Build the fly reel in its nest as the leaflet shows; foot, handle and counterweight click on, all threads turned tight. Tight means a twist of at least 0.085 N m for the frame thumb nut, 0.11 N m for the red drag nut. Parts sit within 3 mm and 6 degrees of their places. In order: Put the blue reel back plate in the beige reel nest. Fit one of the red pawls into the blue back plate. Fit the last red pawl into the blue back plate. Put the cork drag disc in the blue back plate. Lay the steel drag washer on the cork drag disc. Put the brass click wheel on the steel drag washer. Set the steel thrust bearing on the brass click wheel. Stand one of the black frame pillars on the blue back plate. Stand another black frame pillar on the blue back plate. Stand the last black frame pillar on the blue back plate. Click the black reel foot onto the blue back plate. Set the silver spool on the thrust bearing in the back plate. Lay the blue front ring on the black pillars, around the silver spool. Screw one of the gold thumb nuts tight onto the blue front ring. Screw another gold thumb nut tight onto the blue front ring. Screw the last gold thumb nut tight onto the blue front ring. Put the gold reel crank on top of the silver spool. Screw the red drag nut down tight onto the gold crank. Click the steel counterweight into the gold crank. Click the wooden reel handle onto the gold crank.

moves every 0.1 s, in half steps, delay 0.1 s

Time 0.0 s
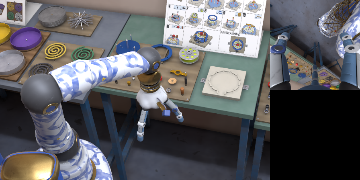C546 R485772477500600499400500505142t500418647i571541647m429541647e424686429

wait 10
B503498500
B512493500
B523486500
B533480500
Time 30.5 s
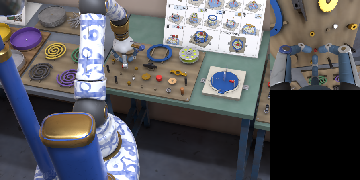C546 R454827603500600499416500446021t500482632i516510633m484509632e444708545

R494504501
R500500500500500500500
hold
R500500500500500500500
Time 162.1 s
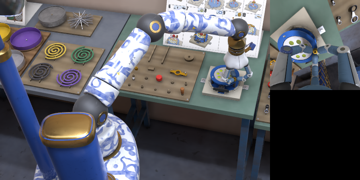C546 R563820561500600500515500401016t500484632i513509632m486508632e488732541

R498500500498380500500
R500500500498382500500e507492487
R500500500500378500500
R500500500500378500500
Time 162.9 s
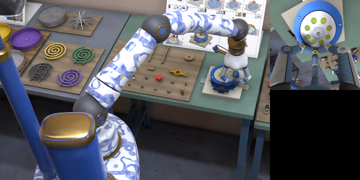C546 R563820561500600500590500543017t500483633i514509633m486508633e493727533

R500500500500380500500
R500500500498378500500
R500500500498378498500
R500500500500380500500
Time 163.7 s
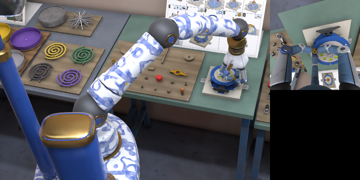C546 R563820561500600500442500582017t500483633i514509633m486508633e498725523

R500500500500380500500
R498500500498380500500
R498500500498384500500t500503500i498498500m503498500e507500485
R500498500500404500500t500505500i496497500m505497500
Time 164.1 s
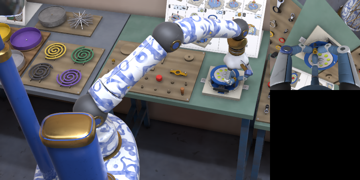C546 R563820561500600500400500509017t500483633i514509633m486508633e501725518

R500500500500430500500t500505500
R500500500500462500500t500505500i495498500m505497500
R500500500500486500500t500500499i499500499m501499499
Rt500502498i497498497m504498497
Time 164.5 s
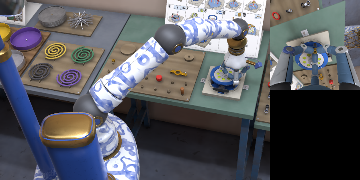C546 R563820561500600500409500458010t500487633i512507633m489506633e502725516

Rt500504496i494496495m507497494
Ri493495495m508496494
hold
R500500500500512500500t500502499i496497497m505498497
R500500500500536500500
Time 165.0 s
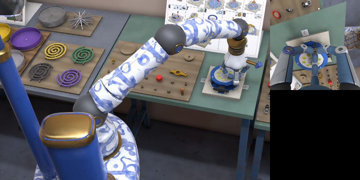C546 R563820561500600500410500456008t500488632i511506632m490505632e502725516

R500500500500566500500
R500500498502596500500t500503498i495497497
R500500498502614500500i494497497m505497497
R500500498500620500500t500504497i493497496m506497496
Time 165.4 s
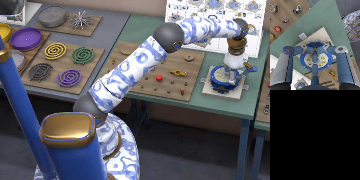C546 R563820561500600500400500499008t500488632i511506632m490506632e501725518

R500500500500620500500
R500500500502622500500
R500500500502620500500
R498500500502620500500m506496495
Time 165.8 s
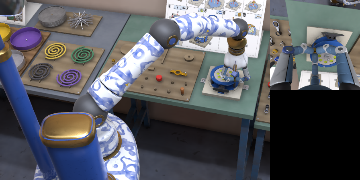C546 R563820561500600500435500576008t500488632i511505632m490506632e498724523

R498500500500620500500
R498500500502620502500
R498500500502622502500
R498500500502622500500
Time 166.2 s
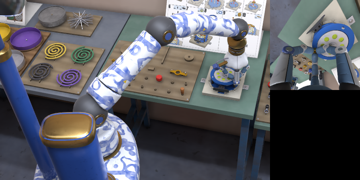C546 R563820561500600500516500599008t500488632i511506632m490505632e496725527

R498500500500622500500e484510529
R498500500500620500500
R500500500502620500500
R500500500502620500500
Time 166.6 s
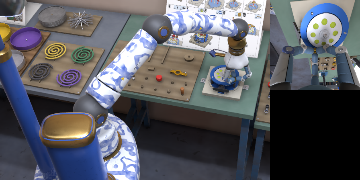C546 R563820561500600500586500551008t500488632i511506632m490506632e493727533

R500500500502620502500
R500500500500622502500
R500500500500620500500
R500500500500622500500
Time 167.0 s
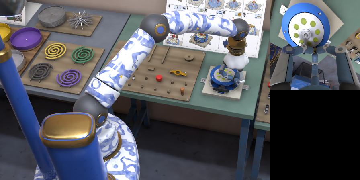C546 R563820561499600500594501467008t500488632i511506632m490505632e491729536

R500500500502620500500
R500500500500620500500
R500500500500620500500
R500500500500620500500e488518523
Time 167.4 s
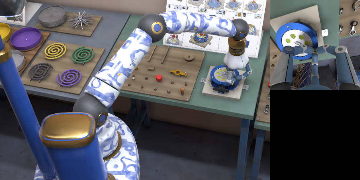C546 R563820561500600500535500406008t500488632i511505632m490505632e489731540

R500500500500620500500
R500500500500622500500
R500500500502610500500t500502499i496498498m503498498
R500500500500584500500t500499500i500499500m501500500
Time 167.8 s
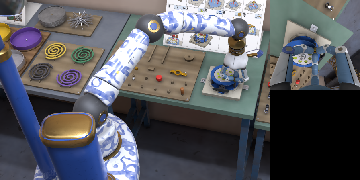C546 R563820561500600500461500408008t500488632i511506632m490505632e487735544

R500500500500540500500i501500500m499500500
R500500500500488500500t500498500i502501500m498501500
R500502500500440500500t500498500i502502500m497501500
R500500500498404500500t500497500i502502500m497502500
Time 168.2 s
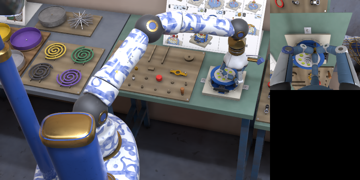C546 R563820561500600500424500435009t500487632i512505633m490506632e486736545

R500500500498386500500
R500500500500380500500m498501500e505490488
R500498500500378500500i501501500m499501500
R500498500500378500500
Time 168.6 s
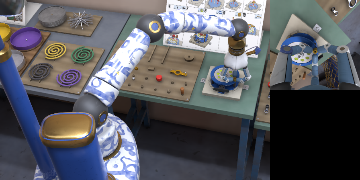C546 R563820561500600500493500400016t500484632i514507633m487507632e488733543

R500498500500378500500
R500500498500378500500m499501501
R500500500500380498500t500500501
R500500500498380498500
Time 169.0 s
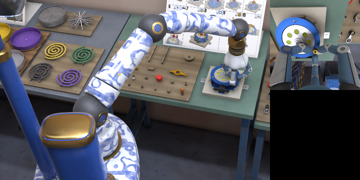C546 R563820561500600500573500431017t500483632i515508633m486508632e489730539

R500498500498380500500
R500500500498378500500
R500500500500380500500
R498500500500380500500
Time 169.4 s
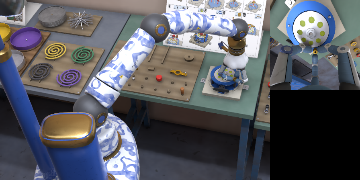C546 R563820561500600500599500511018t500483633i515508633m485509633e492728535

R500500500498380500500
R500498500498380500500
R500498500498380500500
R500500500498378500500
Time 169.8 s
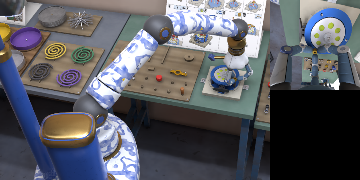C546 R563821561500600500556500583018t500483633i515508633m485509633e494726530

R500500500498380500500
R500500500498380500500e509496483
R500500500500380500500
R498500500500380500500
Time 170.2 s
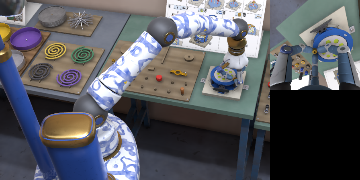C546 R563820561500600500472500596018t500483633i515508633m485509633e497725525

R500500498498380500500
R500498500498378500500
R500500500498380500500
R500500500500380500500
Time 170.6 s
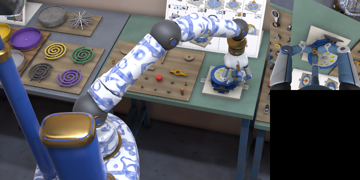C546 R563821561500600500413500550018t500483633i515508633m485509633e500725521

R500500500500392500500t500505500i496498500m505497500
R500500500500416500500
R498500500500446498500t500505500i495498500
R498498500500476498500t500499500i495497500m505497500
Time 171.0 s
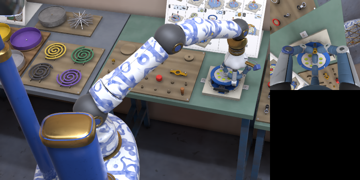C546 R563821561500600500406500466012t500486633i512507633m488507633e502725517

R498500500500494500500t500502498i498499498m502499498
R500500500t500504497i496497496m505497496
Rt500507496i494496494m507496494
R500500500500514500500
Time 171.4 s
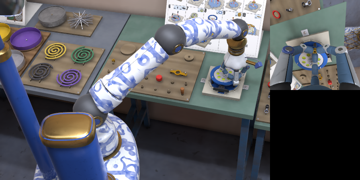C546 R563820561500600500410500456010t500486633i511507633m490506633e502725516

R500500500500536500500t500505497
R500500500500566500500
R500500500502596500500
R500500500502614500500
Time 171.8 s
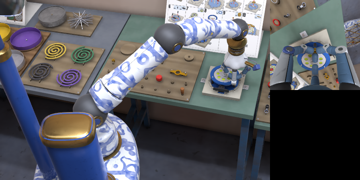C546 R563820561500600500402500480008t500488632i511506632m490506633e502725517

R500500500502622500500
R500500500500622502500
R500500500500620502500
R500500500502620500500e484502529
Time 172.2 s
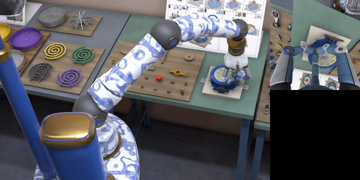C546 R563820561500600500420500560008t500488632i511506632m490506633e499724522

R500500500502620500500
R500500500502620500500
R500500500500620500500
R498500500500622500500
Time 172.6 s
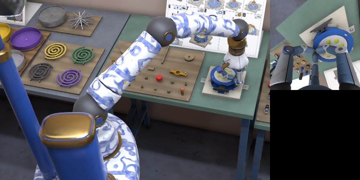C546 R563821561500600500494500600008t500488632i511506632m491506633e496725527

R498500500502620502500
R498500500502620502500
R500500500500620500500
R500500500500622500500m506494495
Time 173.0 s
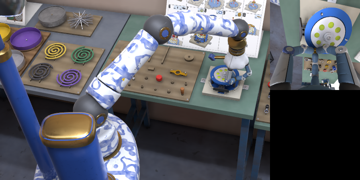C546 R563821561500600500573500569008t500488632i511506632m490506633e494726531

R500500500502622500500
R500500500502622500500
R500500500500622500500
R500500500500620500500
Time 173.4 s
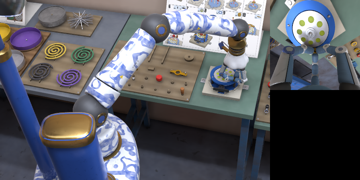C546 R563820561500600500599500488008t500488632i511506632m490506633e491728535

R500500500502620500500
R500500500502622500500e486516525
R500500500500622500500
R500500500500622500500
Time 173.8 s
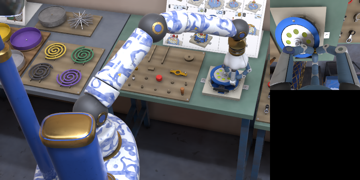C546 R563820561500600500555501417008t500488632i511506632m490506633e489731540

R500500500500620500500
R500500500500620500500
R500500500500620500500
R500500500500608500500t500502498i497499498m503497497
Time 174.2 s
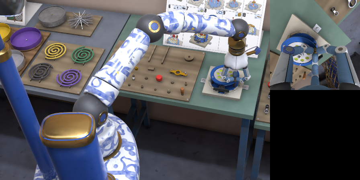C546 R563820561500600500472500404008t500488632i511506632m490506633e487734544

R500500500502586500500t500500499i500499500m501500500
Rt500499500i501501500m499501500
R500500500500490500500t500498500i502501500m498501500
R500500500498440500500t500497501i502502500m498501500
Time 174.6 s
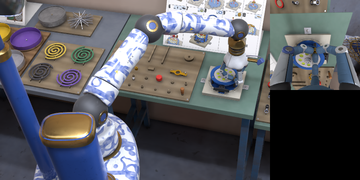C546 R563820561500600500423501437009t500487632i512505632m490507633e486736545

R500500500498404500500t500497500i503502500m497501500
R500500500500384500500t500497500e505490488
R500500500500380500500i501501500m497501500
R500500500498378500500
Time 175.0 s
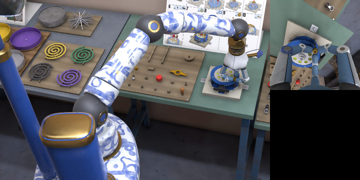C546 R563820561500600500471500404015t500484632i514508632m487508633e487734543

R500498500498380500500
R498498500500380500500
R500500498500380500500
R500500500500380500500
